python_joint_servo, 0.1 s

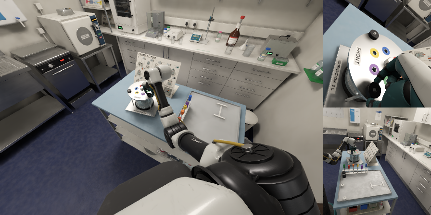R joints 37 1 91 17 -93 -21, 588 -187 184, 0 0 -100, 89 46 0, 17, tips 14 24 124, 16 68 125, 6 45 70, -10 42 62, -22 41 56. Torso joints 449. Base. Head -25 50. Camera 62 -36 688, 58 -27 -77, -42 -91 0
arm.servo_j([0.638, 0.015, 1.589, 0.293, -1.631, -0.374])
arm.gripper.move(0.017)
arm.move_thumb(0.014, 0.024, 0.124)
arm.move_index(0.016, 0.068, 0.125)
arm.move_middle(0.006, 0.045, 0.070)
arm.move_ring(-0.010, 0.042, 0.062)
arm.move_little(-0.022, 0.041, 0.056)
torso.move(0.449)
base.move(0.000, 0.000, 0.000)
head.move(-0.437, 0.871)

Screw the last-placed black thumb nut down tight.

arm.servo_j([0.636, 0.014, 1.589, 0.291, -1.630, -0.374])
arm.gripper.move(0.018)
arm.move_thumb(0.005, 0.024, 0.124)
arm.move_index(0.024, 0.068, 0.125)
arm.move_middle(0.006, 0.045, 0.069)
arm.move_little(-0.021, 0.041, 0.055)
head.move(-0.435, 0.872)
